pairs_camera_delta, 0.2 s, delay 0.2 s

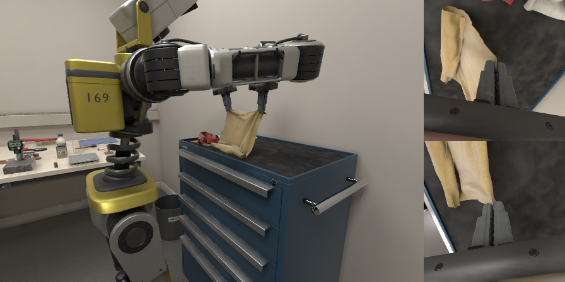R 197 -131 799, 1 91 41, 83 -24 51, 2. L 80 -155 957, 21 97 13, 80 -25 55, 3. Base. Camera 614, 0 -98 -20

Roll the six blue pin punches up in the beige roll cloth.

R: position x=-50 y=-10 z=-38 rotation rx=-1.7 ry=-1.0 rz=+2.5 grip=+3 | L: position x=-49 y=-10 z=-34 rotation rx=-1.8 ry=+0.3 rz=+2.5 grip=+2 | base forward=+0 left=+0 turn_left=+0.0
